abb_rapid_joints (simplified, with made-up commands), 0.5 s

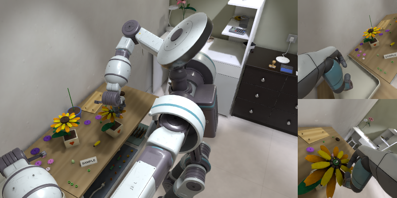R joints 112 33 -127 128 -100 99 -2, 447 -193 200, -8 -4 -100, 9 -100 3, 7, tips 24 37 133, 27 74 135, 9 54 88. L joints 110 85 -101 112 91 -50 -3, 602 439 353, 0 0 -100, -87 49 0, 14, tips 24 -34 133, 26 -82 135, 9 -54 93. Torso joints 545. Base. Camera -88 828 1271, 24 -73 -64, -95 -31 0
T_ROB_R: MoveAbsJ [112.3,33.4,-127.3,128.2,-99.5,98.8,-1.9], v10, fine, tool0;
T_ROB_R: g_MoveTo 6.7;
T_ROB_R: Set_thumb [24.1,37.2,133.1];
T_ROB_R: Set_index [26.6,74.5,135.5];
T_ROB_R: Set_middle [8.6,54.1,88.3];
T_ROB_L: MoveAbsJ [109.6,84.7,-100.5,112.1,90.8,-49.8,-2.6], v10, fine, tool0;
T_ROB_L: g_MoveTo 14.0;
T_ROB_L: Set_thumb [24.5,-33.9,133.0];
T_ROB_L: Set_index [25.7,-82.4,135.0];
T_ROB_L: Set_middle [8.8,-54.3,93.0];
Set_torso [544.7];
Set_base [0.0,0.0,0.0];

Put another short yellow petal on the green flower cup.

T_ROB_R: g_MoveTo 11.6;
T_ROB_R: Set_thumb [23.9,32.6,133.2];
T_ROB_R: Set_index [26.1,78.6,135.5];
T_ROB_R: Set_middle [8.5,54.1,88.7];
T_ROB_L: Set_thumb [24.5,-33.8,133.0];
T_ROB_L: Set_index [25.6,-82.2,134.9];
T_ROB_L: Set_middle [8.8,-54.3,93.2];
